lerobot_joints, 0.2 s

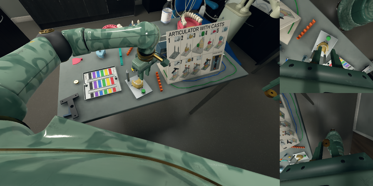R joints 106 71 -91 123 -121 120 -118, 363 -316 311, 0 0 -100, -77 -64 0, 23. L joints 75 25 -82 96 110 -113 -14, 449 88 154, 0 1 -100, -86 51 0, 30. Torso joints 432. Base. Head 15 60. Camera 101 17 592, 48 13 -87, 26 -97 0
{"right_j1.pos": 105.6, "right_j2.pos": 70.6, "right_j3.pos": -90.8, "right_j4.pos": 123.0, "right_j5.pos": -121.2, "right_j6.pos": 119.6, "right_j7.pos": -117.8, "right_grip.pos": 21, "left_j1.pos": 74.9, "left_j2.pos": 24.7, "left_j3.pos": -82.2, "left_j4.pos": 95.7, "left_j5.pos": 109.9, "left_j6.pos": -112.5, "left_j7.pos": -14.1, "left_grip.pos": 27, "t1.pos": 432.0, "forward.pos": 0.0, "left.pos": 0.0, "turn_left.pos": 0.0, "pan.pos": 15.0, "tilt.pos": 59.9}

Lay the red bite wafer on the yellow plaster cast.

{"right_j1.pos": 105.6, "right_j2.pos": 70.4, "right_j3.pos": -90.9, "right_j4.pos": 122.8, "right_j5.pos": -121.3, "right_j6.pos": 119.7, "right_j7.pos": -117.8, "right_grip.pos": 14, "left_j1.pos": 74.9, "left_j2.pos": 24.7, "left_j3.pos": -82.1, "left_j4.pos": 95.5, "left_j5.pos": 109.9, "left_j6.pos": -112.5, "left_j7.pos": -14.3, "left_grip.pos": 27, "t1.pos": 432.0, "forward.pos": 16.7, "left.pos": 5.1, "turn_left.pos": -0.1, "pan.pos": 15.0, "tilt.pos": 59.9}
